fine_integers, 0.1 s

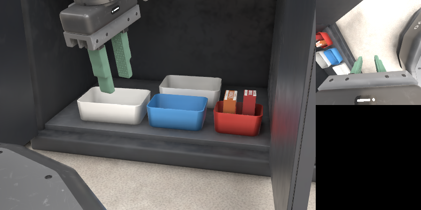R 154 -378 317, 13 -22 -97, -44 86 -25, 36. Camera -350 -147 487, 80 -48 -36, -52 -85 -1
15423,-37847,31696,-7174,29613,-3700,3595

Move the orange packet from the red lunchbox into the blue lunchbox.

17661,-41758,30288,-10629,27931,-5603,3634
